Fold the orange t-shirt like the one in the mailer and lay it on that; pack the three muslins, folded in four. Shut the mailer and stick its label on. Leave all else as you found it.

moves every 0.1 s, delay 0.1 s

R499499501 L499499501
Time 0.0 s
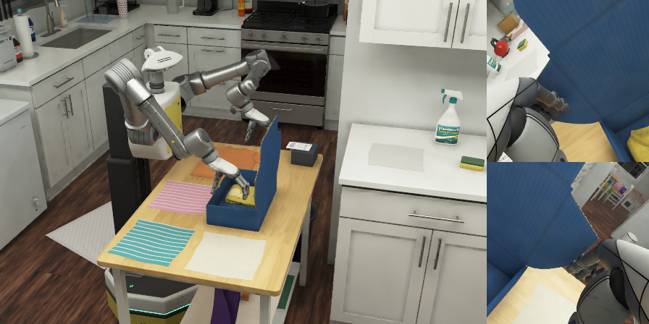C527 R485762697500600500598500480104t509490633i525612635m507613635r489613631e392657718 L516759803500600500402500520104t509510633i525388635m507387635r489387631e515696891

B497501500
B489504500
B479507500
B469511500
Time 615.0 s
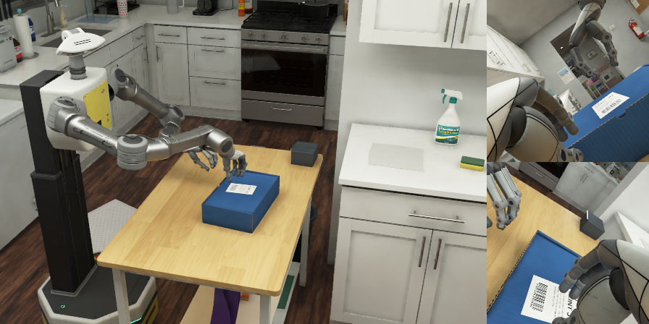C527 R492773750501600504548496588032t515526634i525575636m506575635r488575632e404712681 L461783791558578478427562529018t516466635i524433635m506432635r488432631e407768897

R524509504499496499500
R522511504499496499500
R521512504500496499500
R519514503500496499500
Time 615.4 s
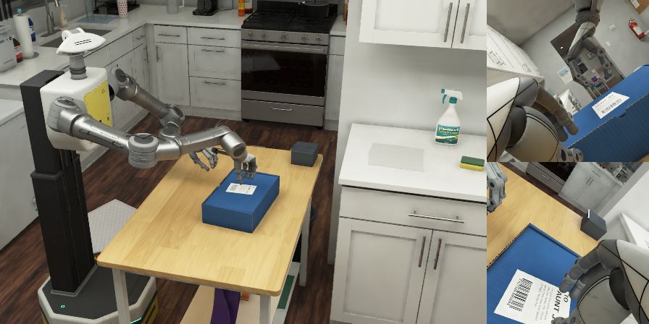C527 R501778751501600504543496590032t515526634i525575636m506575635r488575632e411717693 L461783791558578478427562529018t516466635i524433635m506432635r488432631e407768897

R516516503500496499500
R512518503
R509519502
R504516500
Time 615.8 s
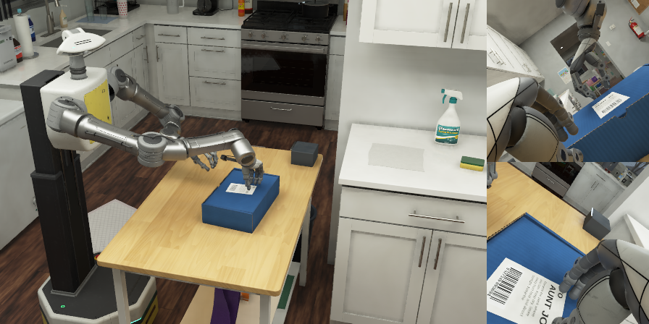C527 R507786753501600504539496592032t515526634i525575636m506575635r488575632e415722705 L461783791558578478427562529018t516466635i524433635m506432635r488432631e407768897

R500512499499500500500
R499506499
R498505500
L500500500
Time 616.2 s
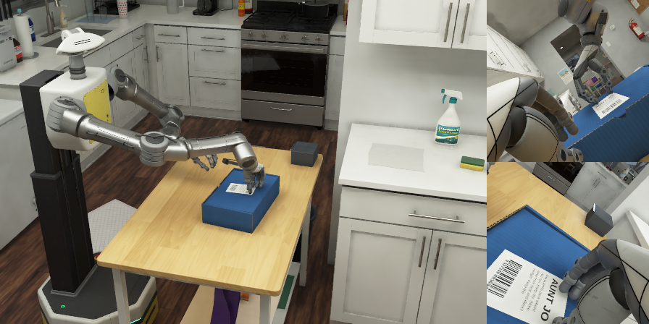C527 R507788753501600503539497592032t515527634i525575636m506575635r488575632e416723708 L461783791558578478427562529018t516466635i524433635m506432635r488432631e407768897

hold
hold
R498498499
R498492499e500494498
R499485500
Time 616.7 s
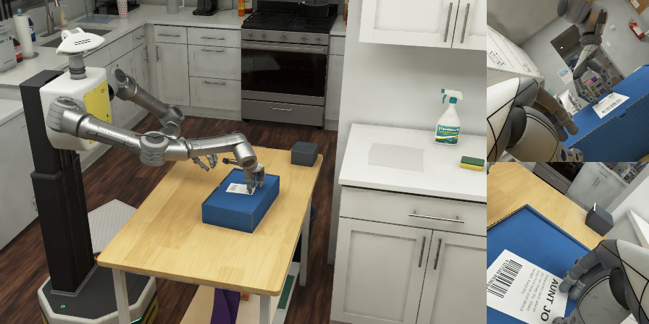C527 R507788753501600503539497592032t515527634i525575636m506575635r488575632e416722707 L461783791558578478427562529018t516466635i524433635m506432635r488432631e407768897

R498482500
R497488500
hold
R498498500
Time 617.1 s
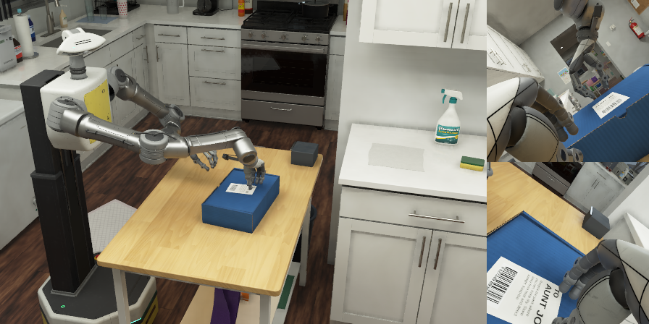C527 R507783752501600503539496592032t515526634i525575636m506575635r488575632e416719706 L461783791558578478427562529018t516466635i524433635m506432635r488432631e407768897

hold
hold
hold
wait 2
R497499499
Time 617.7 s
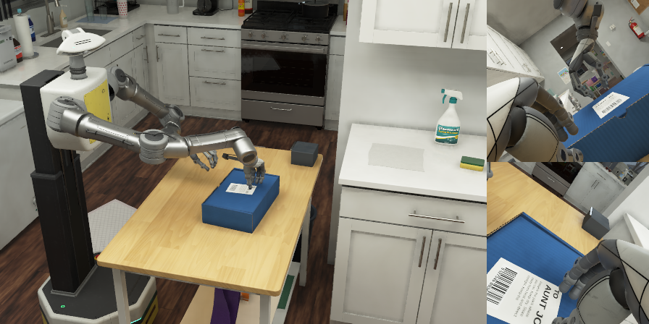C527 R507783753501600503539496592032t515526634i525575636m506575635r488575632e416719705 L461783791558578478427562529018t516466635i524433635m506432635r488432631e407768897

hold
hold
hold
R495493496500502500500t500499500i500501500m500501500r500502500 L499495504t500502499i500498500m500499500r500499500
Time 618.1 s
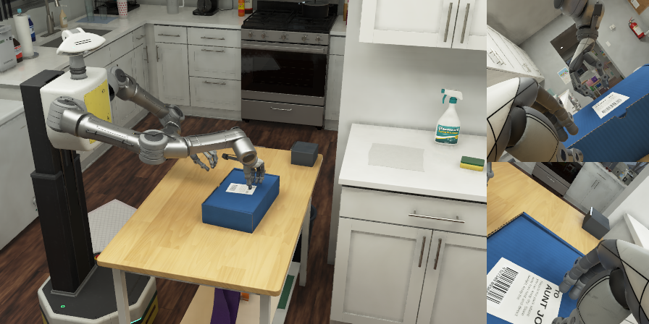C527 R507783752501600503539496592032t515526634i525575636m506575635r488575632e416719705 L461783791558578478427562529018t516466635i524433635m506432635r488432631e407768897

R492486492500505500500t499496500i500505500m500505500r500505500 L499491509t499505499i500495500m500495500r500495500e504491509
R487478488500507499500t499492500i500508500m500508500r500508500 L499487514t499508500i500492500m500492500r500492500
R483474485500509499500t498490500i500510500m500510500r500510500 L499485517t498510500i500490500m500490500r500490500
R480472482500510500500t498489499i500511499m500510500r500510500 L499484519t498511500i500489500m500490500r500489500
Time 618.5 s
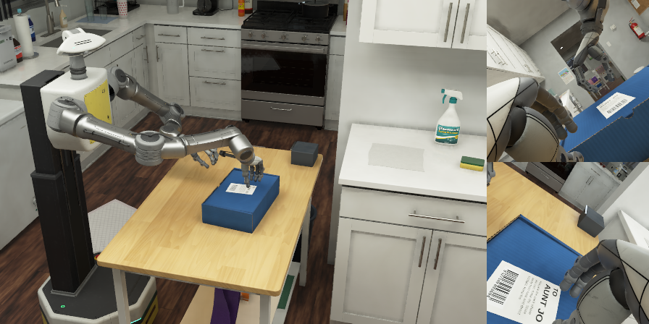C527 R504776749502600503546496589044t514521634i525581636m506581635r488582632e411715692 L461779795558578478427562529031t515473634i524426635m506426635r488425631e407764902

R478474480501510501500t498489499i500511499m500510500r500511500e481479466 L499483520t498511500i500489500m500489500r500489500
R477478480501510500500t498489500i500511500m500511500r500511500e479480467 L500484520501500501500t498511500i500489500m500489500r500490500
R476482479501510500500t498489500i500510500m500511500r500511500e479486470 L500485520501500503500t498510500i500490500m500489500r500490500
R474486478501510500500t498490500i500510500m500511500r500510500 L501485519502500504500t498510500i500490500m500490500r500490500
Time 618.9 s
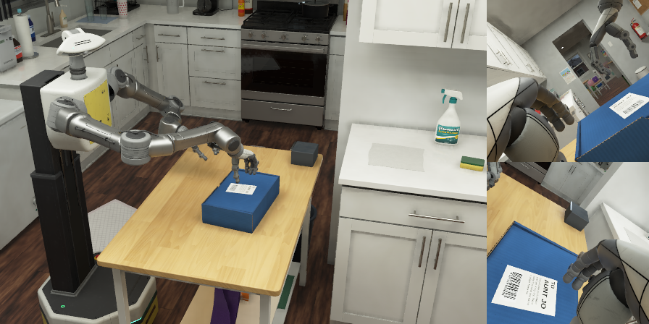C527 R495766740503600503559496580073t511506634i525596635m507595635r488596632e401706676 L461773804557579478426561529059t512487634i525411635m506411635r488411631e406757911

R474487478501509500500t498490500i500510500m500510500r500510500 L501486518502500504500t498511500i500490500m500490500r500489500
R472488478501509500500t498490500i500510500m500510500r500510499 L500487518502500505500t498511499i500489500m500490500r500489500
R472488479501509500500t499492499i500504501m500509500r500508499 L501486518502500505500t498511499i500489500m500489500r500489500e503473517
R471489478500509500500i500504499 L501486518502500505500t498510499i500493501m500489500r500490500
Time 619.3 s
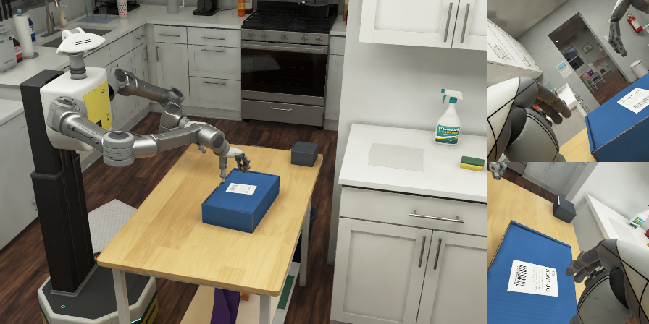C527 R484761731504600504570494571100t509493634i525610635m507609635r488610631e389702664 L462768812551584480422555531086t510500634i525397635m506398635r488397631e406747918

R470490478500509500500m500502500 L501486518502500505500t499508500i500494500m500491500r500492500
R469491478501509500500 L501488517502500505500i500496499
R468491477501509500500i500501500 L501488516502500505500i500497499
R467493477501509500500 L501488516502500505500
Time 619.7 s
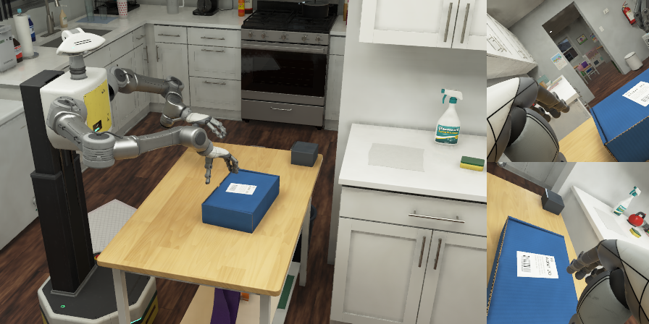C527 R472757722506600504579493561104t509490633i525612634m507613635r488613631e374698654 L462763819544588482419548533104t509510633i525390636m506387635r488387632e405736925

R466493477501509500500 L502489516503500505500
R465494477501509500500e462488484 L502490516503500505500
R465495477500509499500e461487486 L501491515502500504500
R465497478500508500500e462491488 L501492514502500504500
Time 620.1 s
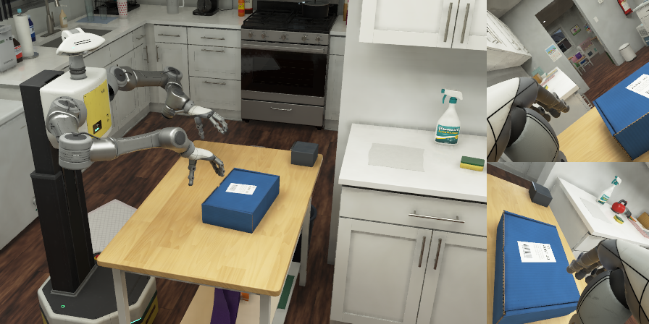C527 R458754711508600504587492549104t509490633i525612635m507613635r488613631e357694647 L463759826538591485415541534104t509510633i525389635m506387635r488387632e403725930

R467498480501507500500 L502493512502500504500
R473498483501506500500 L502495509501500504500
R480499488500504500500 L501497507
R490500494500502501500 L500498504501500501500
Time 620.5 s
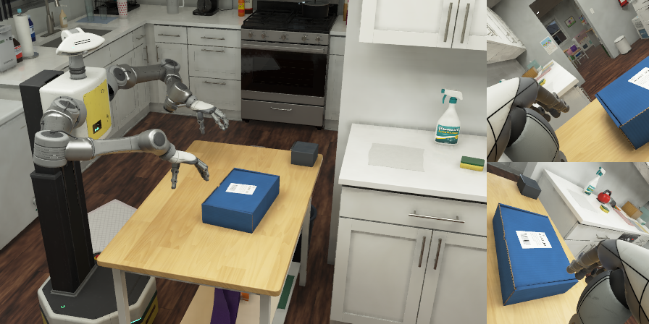C527 R445753703509600504591490540104t509490633i525612635m507613635r488613631e343691643 L464756830532594487413535535104t509510633i525389635m506387635r488387632e402718933

R496500499
L500499500500500500500
hold
L498499501
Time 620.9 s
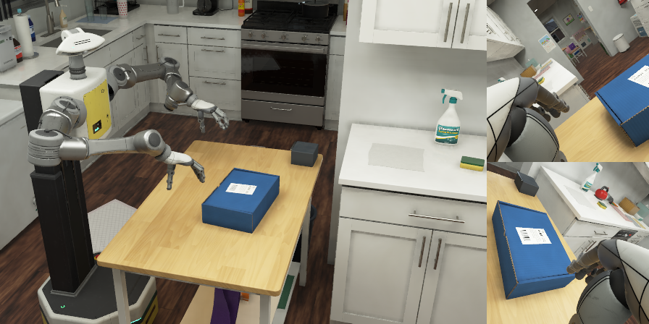C527 R444754702508600504592491539104t509490633i525612635m507613635r488613631e343691643 L464756831532594487413534535104t509510633i525389635m506387635r488387632e402718933

hold
hold
R500500500
hold
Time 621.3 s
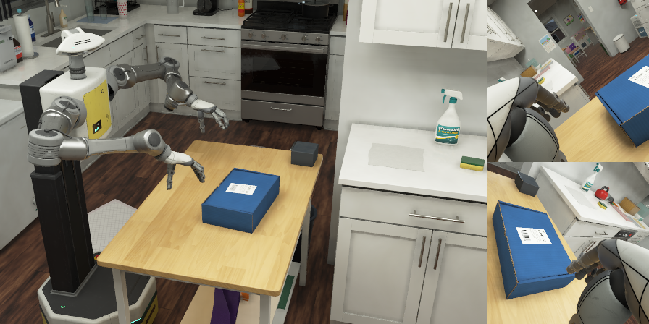C527 R444753702508600504592491539104t509490633i525612635m507613635r488613631e343691643 L464756831532594487413534535104t509510633i525389635m506387635r488387632e402717933

hold
R499499501
hold
hold
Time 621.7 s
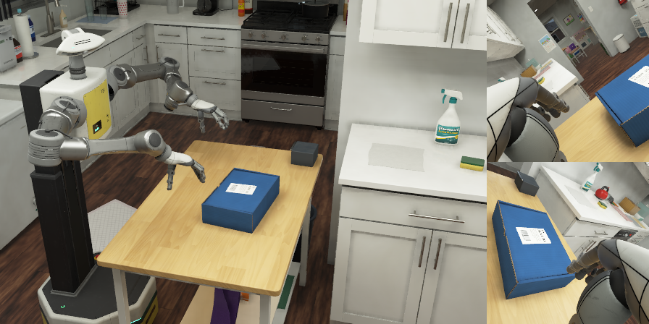C527 R444754702508600504592491539104t509490633i525612635m507613635r488613631e343691643 L464756831532594487413534535104t509510633i525389635m506387635r488387632e402717933

hold
hold
hold
hold
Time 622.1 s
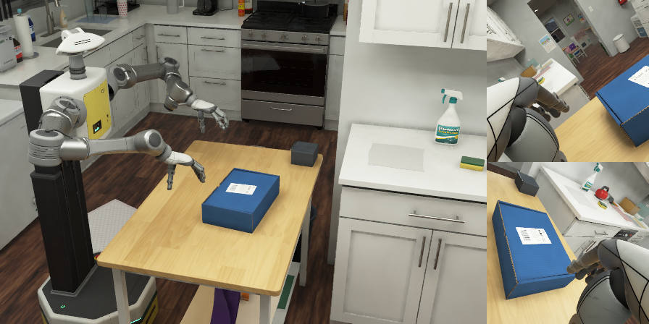C527 R444754702508600504592491539104t509490633i525612635m507613635r488613631e343691643 L464756831532594487413534535104t509510633i525389635m506387635r488387632e402717933

hold
hold
hold
hold
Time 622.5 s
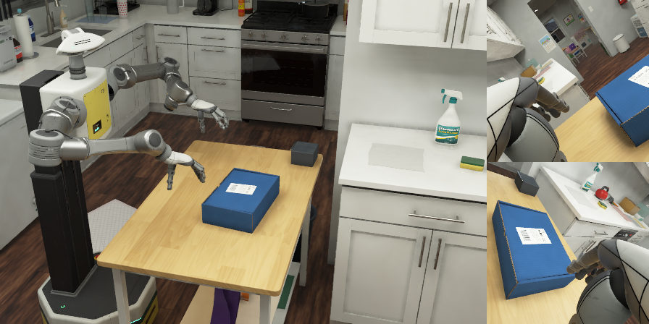C527 R444754702508600504592491539104t509490633i525612635m507613635r488613631e343691643 L464756831532594487413534535104t509510633i525389635m506387635r488387632e402717933

done
